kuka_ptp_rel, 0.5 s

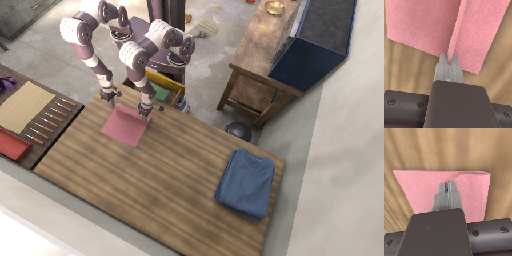R joints -12 48 23 118 0 -31 96, 412 -116 863, 37 8 -92, -92 -8 -38, 2. L joints -13 44 32 115 0 -34 -73, 396 114 859, 38 -8 -92, -92 -10 -37, 3. Torso joints 796. Base. Camera 705 518 1884, -35 -10 -93, -43 90 7

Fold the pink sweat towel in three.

R: PTP_REL {A1 0.25, A2 6.03, A3 1.74, A4 -5.27, A5 -0.35, A6 -5.97, A7 -0.52}
R: GRIP(0.0)
L: PTP_REL {A1 0.46, A2 7.89, A3 -1.05, A4 -3.74, A5 0.21, A6 -6.48, A7 0.10}
L: GRIP(0.3)
